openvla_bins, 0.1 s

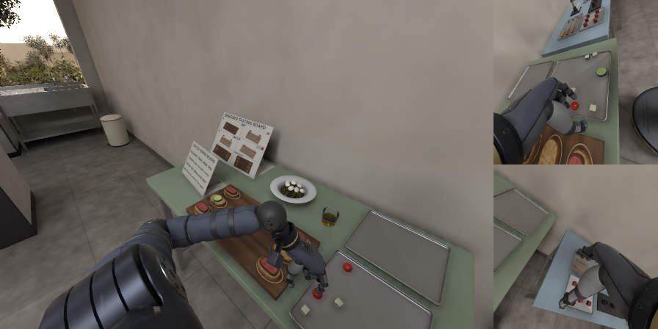R 514 268 147, 0 86 50, 78 -32 54, 96, tips 15 -12 123, 21 106 124, 4 106 125, -13 107 122, -28 104 102. L 153 320 507, -3 92 39, -98 -11 18, 34, tips 14 -13 124, 15 -80 125, 7 -44 74, -10 -40 66, -22 -39 59. Base. Camera 619, 0 -86 -51

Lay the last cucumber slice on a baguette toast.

128 128 128 128 128 128 255 128 128 128 128 128 128 128 128 128 128 128 128 128 128 128 141 139 113 128 137 133 90 128 128 128 128 128 128 128 128 128 128 128 128 128 128 128 128 128 128
